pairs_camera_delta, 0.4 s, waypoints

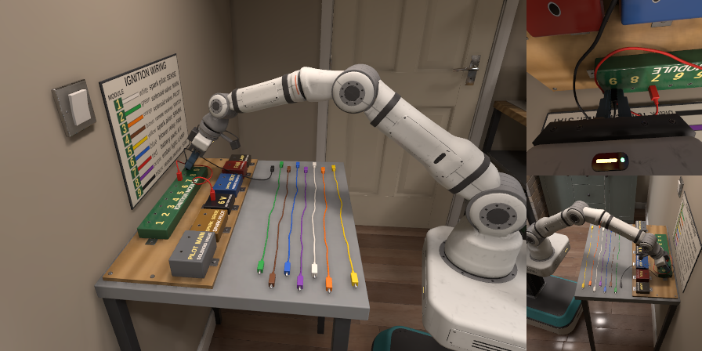R -230 -37 1052, -53 72 45, -13 46 -88, 11. Base. Camera 1350, -4 -89 -46

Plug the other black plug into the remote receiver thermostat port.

position x=+1 y=-2 z=-1 rotation rx=+0.1 ry=+0.0 rz=+0.1 grip=+11 | base forward=+0 left=+0 turn_left=+0.0
